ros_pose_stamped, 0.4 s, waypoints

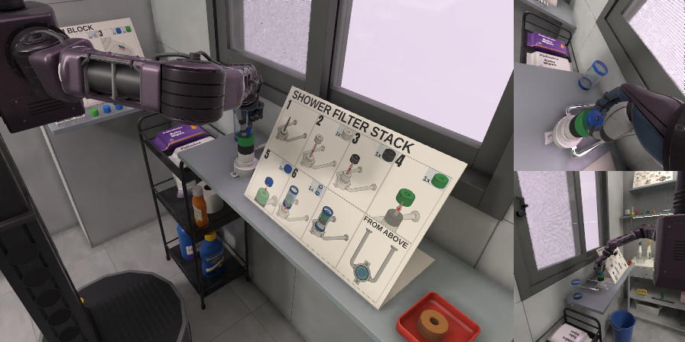R 459 -212 133, 0 0 -100, 74 67 0, 23, tips 12 21 104, 20 56 106, 5 57 105, -8 34 51, -18 33 46. Base. Camera -23 -885 587, 50 64 -58, 79 -61 -1
pose: {position: {x: 0.4592, y: -0.2117, z: 0.1331}, orientation: {x: -0.403, y: -0.915, z: 0.002, w: 0.001}}
gripper: {position: 0.0228}
thumb: {thumb_x: 0.0120, thumb_y: 0.0214, thumb_z: 0.1044}
index: {index_x: 0.0201, index_y: 0.0564, index_z: 0.1055}
middle: {middle_x: 0.0050, middle_y: 0.0573, middle_z: 0.1050}
ring: {ring_x: -0.0083, ring_y: 0.0337, ring_z: 0.0510}
little: {little_x: -0.0179, little_y: 0.0333, little_z: 0.0458}
base: {forward: 0.0000, left: 0.0000, turn_left: 0.000}

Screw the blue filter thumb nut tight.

pose: {position: {x: 0.4594, y: -0.2113, z: 0.1325}, orientation: {x: -0.693, y: -0.721, z: 0.001, w: 0.004}}
gripper: {position: 0.0078}
thumb: {thumb_x: 0.0150, thumb_y: 0.0344, thumb_z: 0.1014}
index: {index_x: 0.0187, index_y: 0.0476, index_z: 0.1029}
middle: {middle_x: 0.0047, middle_y: 0.0514, middle_z: 0.1031}
ring: {ring_x: -0.0082, ring_y: 0.0347, ring_z: 0.0479}
little: {little_x: -0.0175, little_y: 0.0340, little_z: 0.0427}
base: {forward: 0.0000, left: -0.0001, turn_left: 0.000}
